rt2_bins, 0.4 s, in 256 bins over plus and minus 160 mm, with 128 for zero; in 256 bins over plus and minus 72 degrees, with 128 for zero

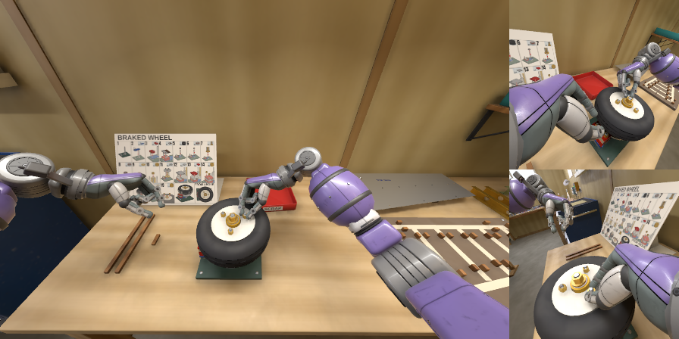R 487 24 991, -59 40 -70, 56 83 0, 0, tips 16 36 124, 16 57 125, 7 45 63, -10 43 56. L 454 247 1046, -32 -67 -67, -90 43 0, 9, tips 15 -30 125, 15 -64 125, 6 -44 74, -10 -40 66. Base. Head 0 34. Camera 164 0 1359, 83 0 -56, 0 -100 0

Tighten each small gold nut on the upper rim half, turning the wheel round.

0 128 128 128 128 128 128 255 128 128 128 128 128 128 128 128 128 128 128 128 128 128 128 128 128 128 231 128 128 128 128 128 128 128 128 128 128 128 128 128 128 128 128 128
